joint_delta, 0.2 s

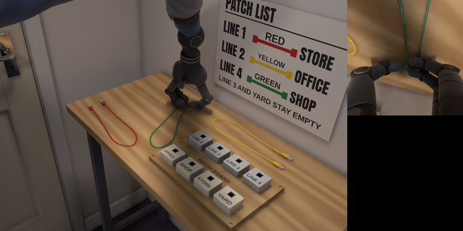R joints -47 123 14 95 -42 15 49, 753 -663 9, 18 2 -98, 28 96 7, 15, tips 0 -19 158, 15 19 160, -15 18 160. Torso joints 655. Base. Camera -202 -790 605, 82 15 -55, 19 -98 1

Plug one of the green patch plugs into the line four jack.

R494502502496504500500499t500500500i500500500m500500500 B500500500
